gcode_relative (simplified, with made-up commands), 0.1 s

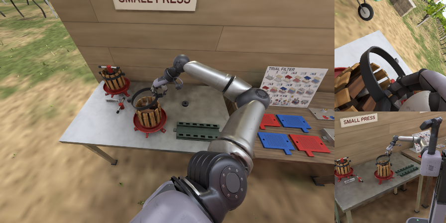R 471 -299 294, 1 0 -100, 71 70 1, 27, tips 11 20 104, 20 59 105, 5 60 106, -9 36 47. Base. Head -40 52. Camera 109 -49 712, 47 -39 -79, -64 -77 0

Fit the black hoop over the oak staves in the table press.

G91 G1 X-0.1 Y-0.3 Z0.0 A0.0 B0.0 C0.0 S11.5
